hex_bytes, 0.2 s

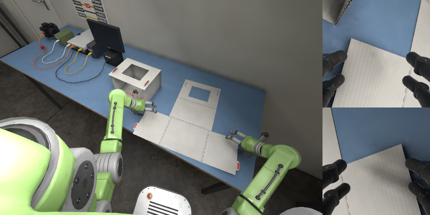R 394 707 281, -16 82 55, 69 49 -53, 75, tips 18 -46 146, 18 46 147, -18 53 147, -18 -46 147. L -77 706 479, 51 82 27, 86 -50 -12, 76, tips 18 46 146, 18 -46 146, -18 -53 147, -18 46 146. Base. Camera 765, 0 82 58, 100 0 0

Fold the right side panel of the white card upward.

82F74371F8267CA7B16528008008008008008008007DD7F480080080082D8BB7247D97DD85565F800800800800800800800826801800800800800800800
